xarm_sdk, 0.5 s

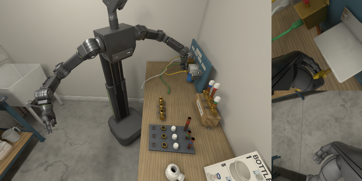R 305 -652 1117, 94 -10 -32, -34 -34 -88, 33, tips 13 16 104, 20 62 105, 6 62 105, -8 34 56, -18 33 50. L 377 564 1001, 61 -27 -75, 57 -51 64, 12, tips 13 -29 103, 19 -53 105, 6 -54 105, -9 -36 47, -18 -35 43. Base. Camera 922 -495 1723, -60 45 -66, 63 77 -5
right.set_servo_cartesian([304.5, -651.7, 1116.7, -110.1, -21.0, -88.6])
right.set_gripper_position(349)
right.move_thumb(12.8, 16.3, 104.1)
right.move_index(19.9, 61.9, 105.1)
right.move_middle(5.6, 62.0, 105.0)
right.move_ring(-8.0, 34.0, 55.6)
right.move_little(-18.2, 33.2, 49.8)
left.set_servo_cartesian([376.6, 564.4, 1000.5, 139.4, -9.2, 55.7])
left.set_gripper_position(124)
left.move_thumb(13.5, -29.2, 103.1)
left.move_index(18.8, -53.4, 104.9)
left.move_middle(6.3, -53.7, 104.6)
left.move_ring(-8.6, -35.9, 47.1)
left.move_little(-18.1, -34.6, 42.6)
base.move(0.0, 0.0, 0.0)

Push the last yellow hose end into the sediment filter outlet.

right.set_servo_cartesian([305.3, -651.1, 1116.8, -110.2, -21.1, -88.5])
right.set_gripper_position(351)
right.move_thumb(12.6, 15.7, 104.1)
right.move_index(20.0, 62.4, 105.2)
right.move_middle(5.7, 62.1, 104.9)
right.move_ring(-8.6, 34.2, 56.0)
right.move_little(-18.1, 33.2, 49.8)
left.set_servo_cartesian([372.5, 560.6, 1002.9, 139.4, -9.1, 55.8])
left.set_gripper_position(0)
left.move_thumb(19.6, -57.2, 88.2)
left.move_index(18.0, -37.9, 99.4)
left.move_middle(4.9, -39.5, 97.8)
left.move_ring(-8.9, -35.3, 46.9)
left.move_little(-17.8, -34.6, 42.5)
base.move(0.1, 0.1, 0.0)
